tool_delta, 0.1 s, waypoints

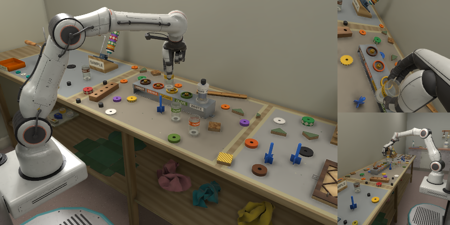R 5 520 1268, -1 100 -1, -2 1 100, 40, tips 21 36 176, 34 96 179, 9 97 178, -14 60 79, -31 59 72. Base. Camera 1518, 0 50 86, 100 -1 0

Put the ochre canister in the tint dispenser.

R484564523498499501486t501515497i498492498m500495498r500500500l501500500 B500500500
